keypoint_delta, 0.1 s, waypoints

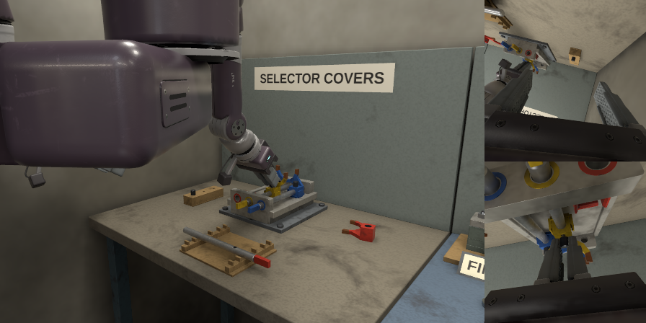R 71 256 899, 46 71 54, -75 -2 66, 12. L -303 200 820, 71 53 46, -61 12 79, 94. Camera 345, 0 22 97, 100 1 0

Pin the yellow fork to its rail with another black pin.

R499507500496499504505499496 L500500500499500500499500500
